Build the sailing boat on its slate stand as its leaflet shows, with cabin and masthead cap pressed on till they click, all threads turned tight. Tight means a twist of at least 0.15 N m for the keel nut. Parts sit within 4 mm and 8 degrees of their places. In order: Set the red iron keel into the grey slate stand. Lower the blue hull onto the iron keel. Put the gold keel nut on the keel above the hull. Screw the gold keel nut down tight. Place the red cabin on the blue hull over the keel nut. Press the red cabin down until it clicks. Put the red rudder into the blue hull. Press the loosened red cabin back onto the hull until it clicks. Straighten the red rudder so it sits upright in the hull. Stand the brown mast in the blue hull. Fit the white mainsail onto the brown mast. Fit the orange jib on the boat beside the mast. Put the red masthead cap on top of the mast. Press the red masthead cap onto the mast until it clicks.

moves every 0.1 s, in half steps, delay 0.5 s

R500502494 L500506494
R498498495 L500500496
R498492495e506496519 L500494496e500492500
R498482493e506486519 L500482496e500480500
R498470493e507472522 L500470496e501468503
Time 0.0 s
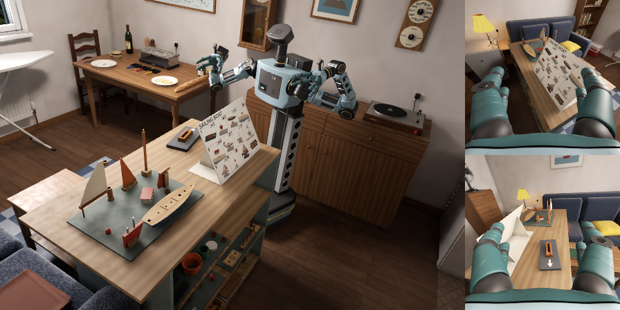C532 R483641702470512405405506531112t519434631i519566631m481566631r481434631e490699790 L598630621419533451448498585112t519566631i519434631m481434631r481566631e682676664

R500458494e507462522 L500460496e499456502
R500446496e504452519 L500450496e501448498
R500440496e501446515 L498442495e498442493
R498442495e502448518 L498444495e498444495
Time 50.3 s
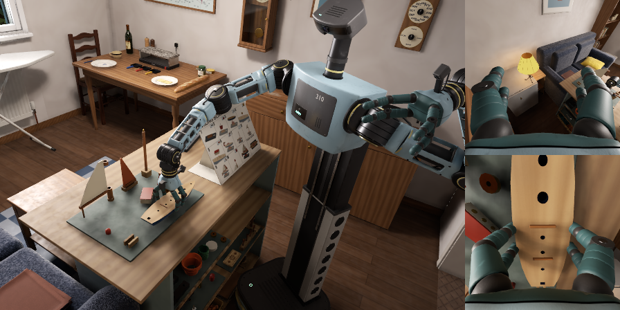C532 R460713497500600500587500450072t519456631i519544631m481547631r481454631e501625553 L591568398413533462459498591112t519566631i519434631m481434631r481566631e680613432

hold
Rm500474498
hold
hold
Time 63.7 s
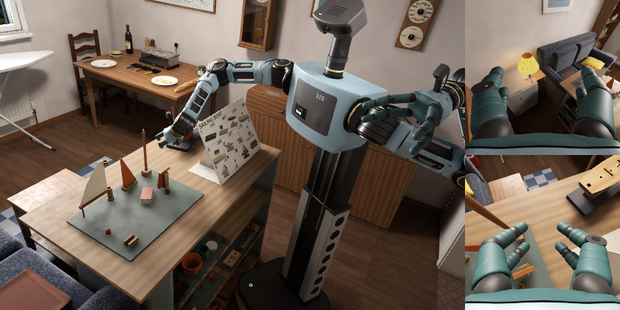C532 R448684553454569556577500564043t519470631i519529631m481529631r481470631e499613586 L591568398414533462459498591112t519566631i519434631m481434631r481566631e681613432

R542584405
R540588421
R528580449
R516564474
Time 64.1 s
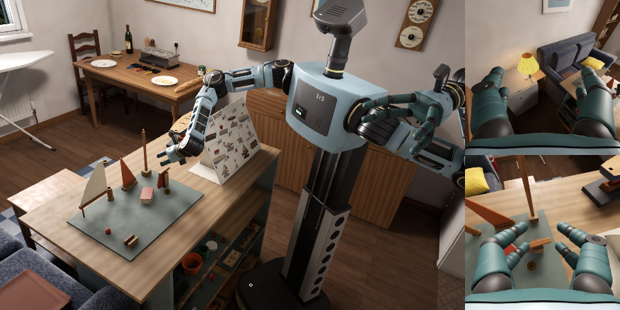C532 R452693532447564555572499570043t519470631i519529631m481529631r481470631e498621567 L591568398414533462459498591112t519566631i519434631m481434631r481566631e681613432

R505540493
hold
hold
hold
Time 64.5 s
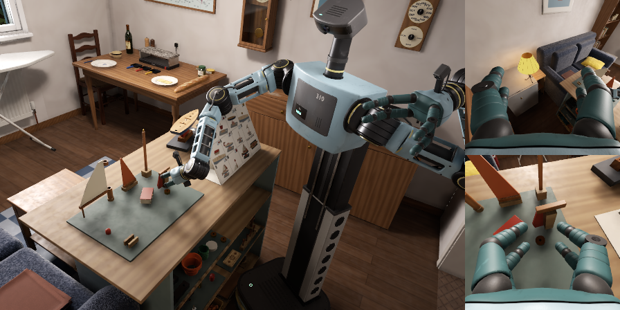C532 R459706518447564556572499570043t519470631i519529631m481529631r481470631e504630550 L591568398414533462459498591112t519566631i519434631m481434631r481566631e681613432

hold
hold
hold
hold
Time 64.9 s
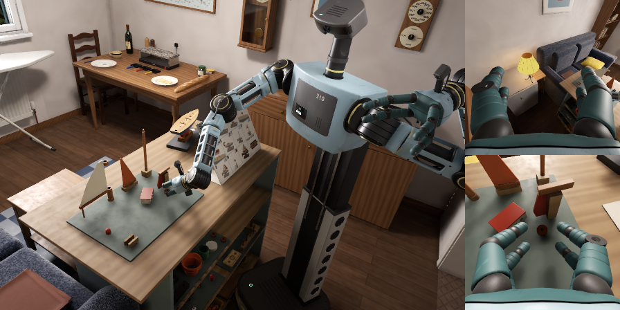C532 R459712517446564555571500570043t519470631i519529631m481529631r481470631e507633547 L591568398413533462459498591112t519566631i519434631m481434631r481566631e681613432

R500500506
hold
hold
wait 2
R494508511
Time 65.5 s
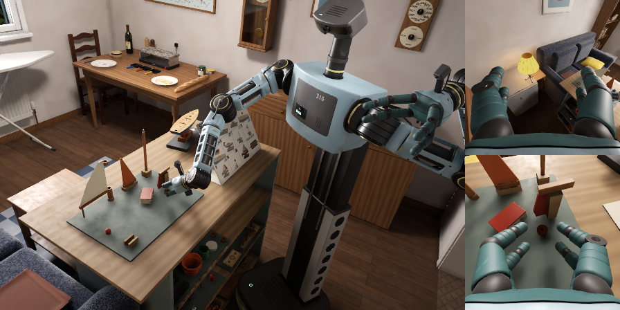C532 R459712517446564555571500570043t519470631i519529631m481529631r481470631e507633547 L591568398413533462459498591112t519566631i519434631m481434631r481566631e681613432

R484516520
R477524528t500504499i500495499m500494499r500506499
R473528531t500503500i500497500m500497500r500503500
R474528529t500504499i500494499m500494499r500506499
R477526526t500499501i500500501m500500501r500499501
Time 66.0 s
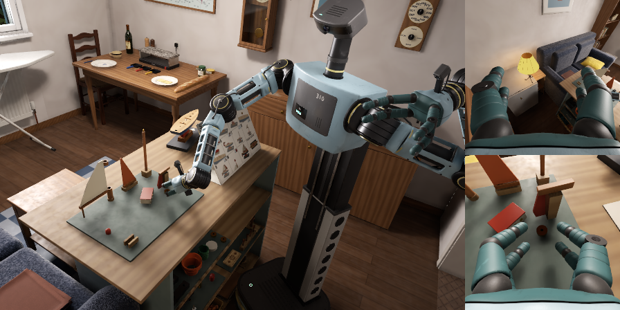C532 R459712517446564555571500570043t519470631i519529631m481529631r481470631e507633548 L591568398413533462459498591112t519566631i519434631m481434631r481566631e681613432

R481524523t500500501r500499501
R481520521
R487514517m500501500
hold
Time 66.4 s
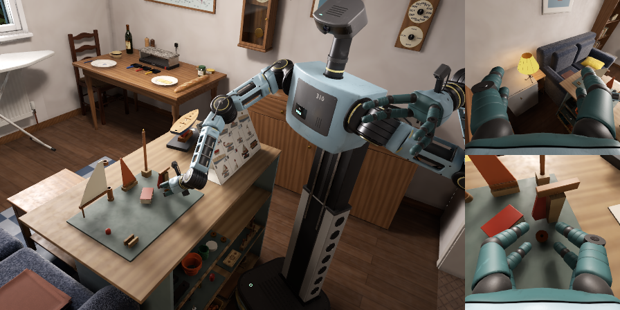C532 R455716521446564555571500570036t519474630i519526630m481526631r481474630e508635548 L591568398413533462459498591112t519566631i519434631m481434631r481566631e681613432

hold
Rt500506500i500495500m500495500r500506500
hold
Rt500506500i500494500m500495500r500506500
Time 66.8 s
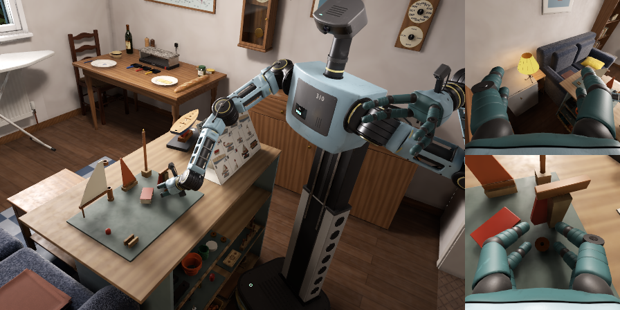C532 R451720524446564555571500570037t519473631i519527631m481526631r481473631e509637547 L591568398413533462459498591112t519566631i519434631m481434631r481566631e681613432

Rt500505500i500494500m500495500r500506500
Rt500502500i500497500m500497500r500502500
Rt500505498i500494498m500494498r500507498
R501498503t500508497i500489496m500488496r500512496
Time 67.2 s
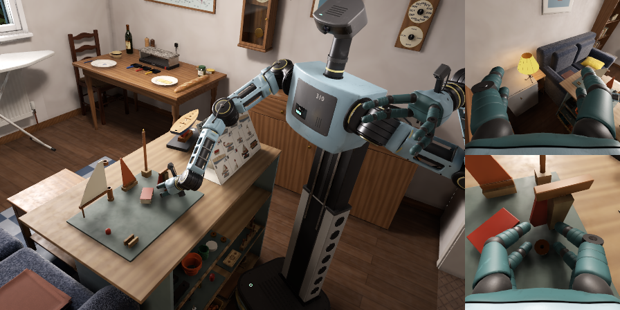C532 R451720525446564555571500570030t519478631i519524631m481524631r481477631e509637547 L591568398413533462459498591112t519566631i519434631m481434631r481566631e681613432

R501492503t500511496i500484494m500483494r500517494
R501484503r500516494
R501478503t500494503i500507503m500499501r500500501
R501474503m500499501
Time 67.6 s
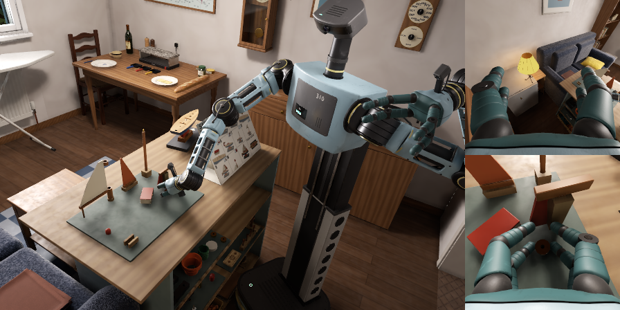C532 R451720525446564555571500570020t519482631i519519631m481519631r481481631e509637547 L591568398413533462459498591112t519566631i519434631m481434631r481566631e681613432

R501466503r500501500
R501458503m500497500
R501456503t500499500r500503499
R500458504m500496499r500503499
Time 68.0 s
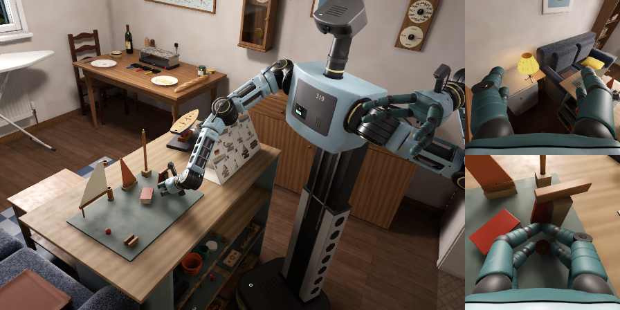C532 R451719525446564555571500570000t519490629i519507627m481518631r481482631e508636549 L591568398413533462459498591112t519566631i519434631m481434631r481566631e681613432

R500472504500500500500
R501484503r500504499
Rm500496498
Rm500495498
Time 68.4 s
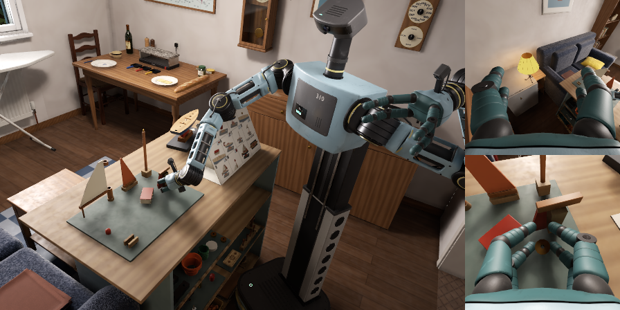C532 R451713525446564554571500570017t519483632i519517631m481519632r481481632e505632552 L591568398413533462459498591112t519566631i519434631m481434631r481566631e681613432

Rr500505499
Rr500505498
R500488504
R497466507m500495498r500506498
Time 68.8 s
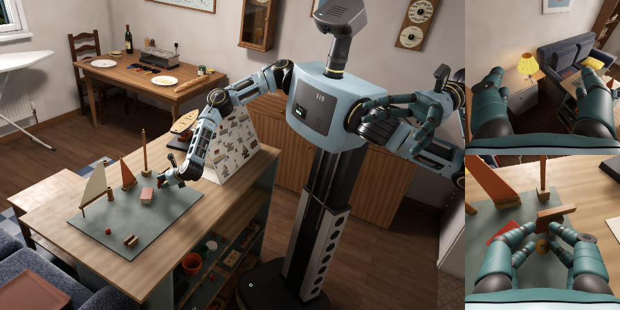C532 R451709525446564554571500570018t519483631i519517631m481518632r481481632e503630554 L591568398413533462459498591112t519566631i519434631m481434631r481566631e681613432

R489436517
R479408533m500494498
R471394555r500506498
R463392576
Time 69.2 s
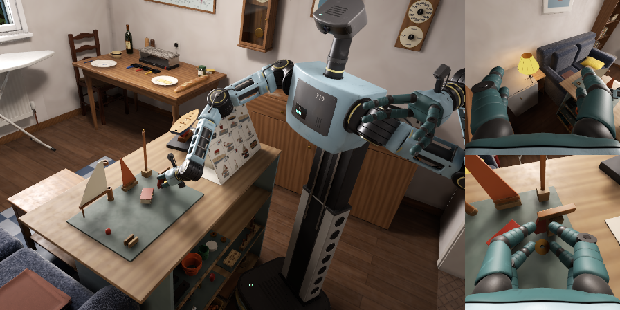C532 R451709525446564555571500570018t519483631i519517631m481518631r481481631e503630554 L591568398413533462459498591112t519566631i519434631m481434631r481566631e681613432

R462400595r500507498
R463410608m500493498
R468422618502504501500
R474432627502508501500r500507498
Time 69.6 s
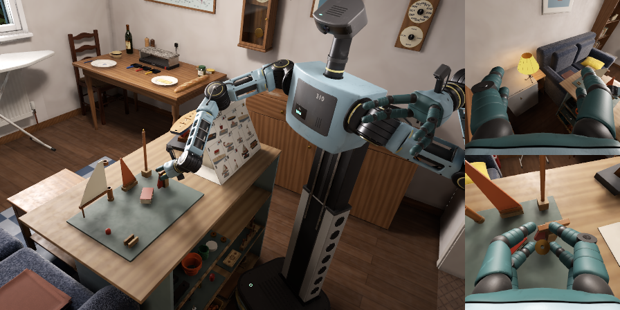C532 R449699527446564554571500571018t519483631i519517631m481518631r481482631e500625559 L591568398413533462459498591112t519566631i519434631m481434631r481566631e681613432

R482440632502514501500
R487448636500518500500m500492498
R495456639500524500500r500508498
R500464641500528500500
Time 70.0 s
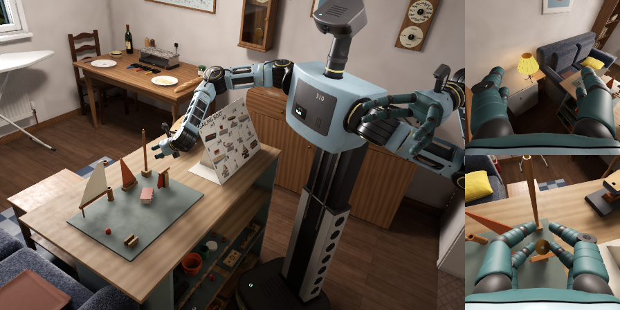C532 R442681545446564554571500570018t519483631i519517631m481518631r481482631e497613579 L591568398413533462459498591112t519566631i519434631m481434631r481566631e681613432

R506470641500532500500
R513476642500534500500
R519484642500536500500
R525488642502538501500m500491497r500509497
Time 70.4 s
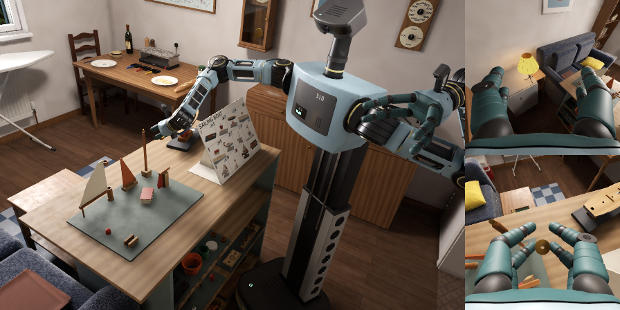C532 R439672566451564559577500564018t519483631i519517631m481518631r481482631e501608596 L591568398413533462459498591112t519566631i519434631m481434631r481566631e681613432

R530494642502538501500
R532500641502538501500
R537508640500538500500
R540516637500540500500
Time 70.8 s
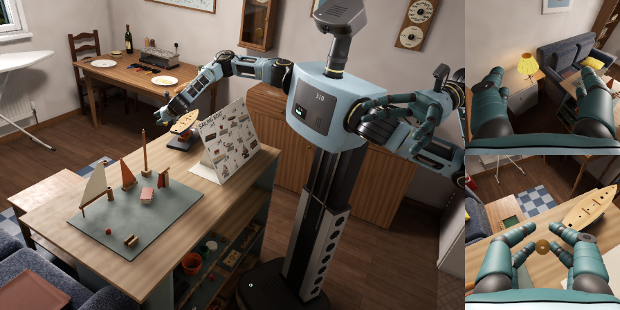C532 R441668590463565566587500549018t519483631i519517631m481518631r481482631e508605608 L591568398413533462459498591112t519566631i519434631m481434631r481566631e681613432

R545524635500540500500m500490497
R547534629500538500500
R548548621500536500500r500510497
R545566607500532500500
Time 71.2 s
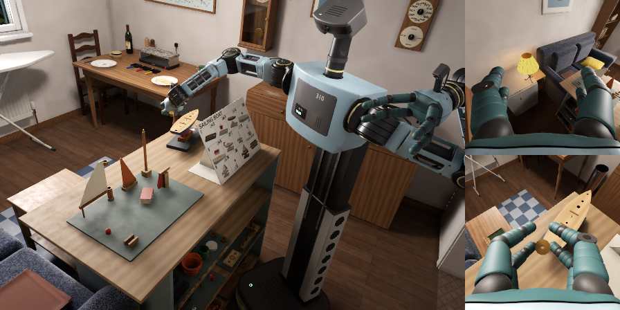C532 R446668613478564573596500529018t519483631i519517631m481518631r481482631e515605616 L591568398413533462459498591112t519566631i519434631m481434631r481566631e681613432

R537572582500524500500
R525570552500514500500
R514552526m500489496
R507530509
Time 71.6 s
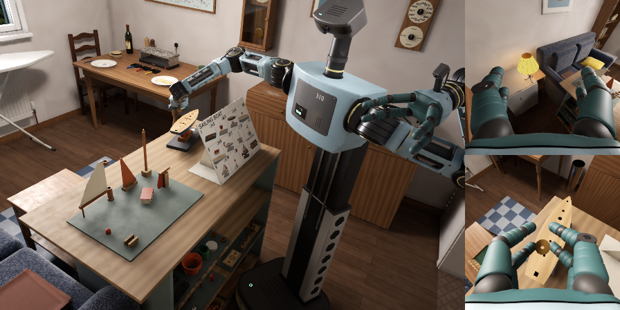C532 R453673635494565576600500508018t519483631i519517631m481518631r481482631e519605620 L591568399413533462459498591112t519566631i519434631m481434631r481566631e680613432

hold
hold
Rr500511496
R502498501500502500500
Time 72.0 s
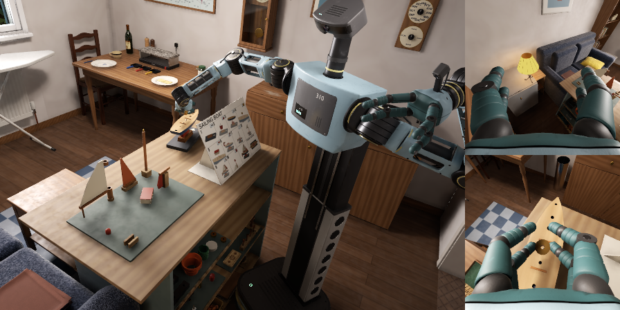C532 R458684646503565576600500497018t519483631i519517631m481518631r481482631e519606620 L591568399413533462459498591112t519566631i519434631m481434631r481566631e681613432

Rm500489496
hold
hold
Rr500512496
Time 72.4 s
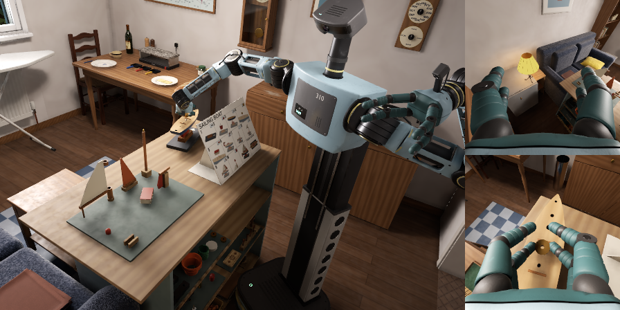C532 R458687646503565576600500497018t519483631i519517631m481518631r481482631e518608619 L591568398413533462459498591112t519566631i519434631m481434631r481566631e680613432

Rm500488496
R503498497
hold
R503498497
hold
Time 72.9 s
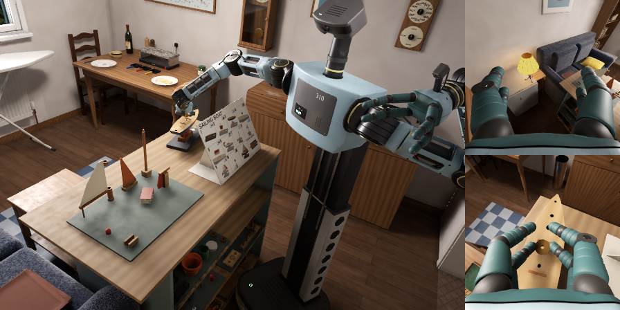C532 R458687646504565576600500496018t519483631i519517631m481518631r481482631e518608618 L591568398413533462459498591112t519566631i519434631m481434631r481566631e681613432

hold
R503506499
R503512499
R501514498r500513496
R501510498
Rm500487495r500513495
hold
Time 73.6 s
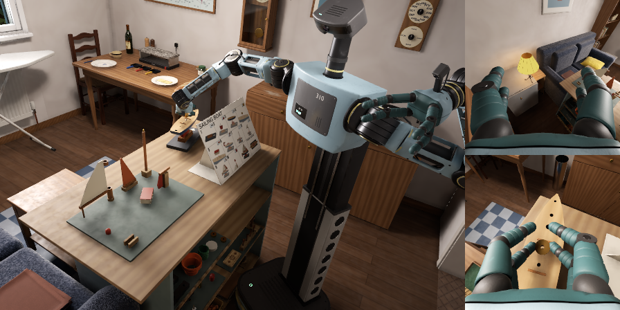C532 R458687646503565576600500496018t519483631i519517631m481518631r481482631e518608618 L591568399413533462459498591112t519566631i519434631m481434631r481566631e681613432

hold
R501502498
R501506498497500501500
R501508498r500513495
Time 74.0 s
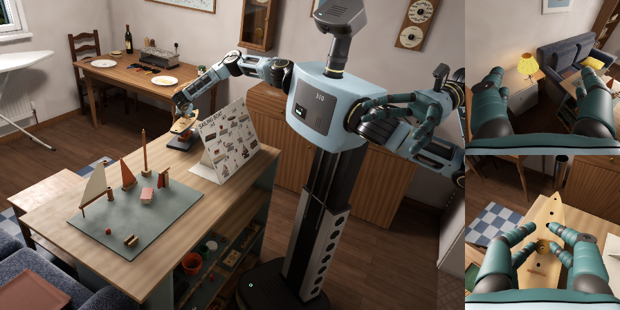C532 R458689646504565576600500496018t519483631i519517631m481518631r481482631e517609618 L591568399413533462459498591112t519566631i519434631m481434631r481566631e681613432

R502508501
R502506501m500486495
R502506501
hold
